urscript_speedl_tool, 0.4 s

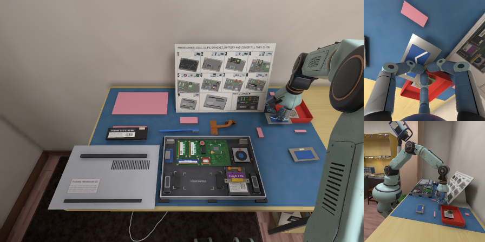R 412 591 498, 2 100 4, 0 -4 100, 10, tips 0 -9 131, 14 7 132, -12 7 132. Base. Head 0 52. Camera 648, 0 79 62, 100 0 0

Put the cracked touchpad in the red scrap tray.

speedl(in_tool([-0.156, 0.116, 0.011, -0.03, -0.01, 0.00]), a=5)
rq_move(255)
set_thumb([0.000, 0.000, 0.000])
set_index([0.000, 0.000, 0.000])
set_middle([0.000, 0.000, 0.000])
set_base([0.000, 0.000, 0.000])
set_head([0.00, 0.00])
